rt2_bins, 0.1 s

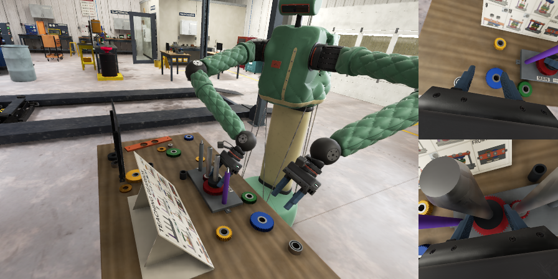R 851 134 828, 57 -23 -79, -37 -93 0, 68. L 862 429 912, 56 -27 -79, -43 -90 0, 57. Base. Camera 1469 635 1395, -67 -60 -43, -69 72 6

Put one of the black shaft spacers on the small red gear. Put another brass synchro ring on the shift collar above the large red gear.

0 127 128 141 128 128 128 98 128 128 128 128 128 128 122 128 128 128
